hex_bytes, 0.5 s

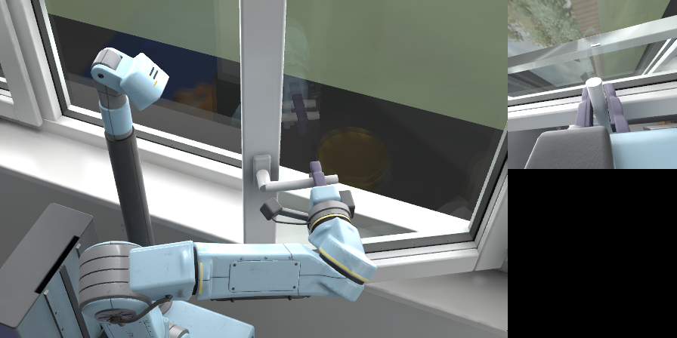R 103 861 777, -14 -1 99, 0 100 1, 16. Camera 2287, 0 74 67, 100 0 0

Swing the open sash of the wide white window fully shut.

84A807D5F7EDAFC7F6FD2
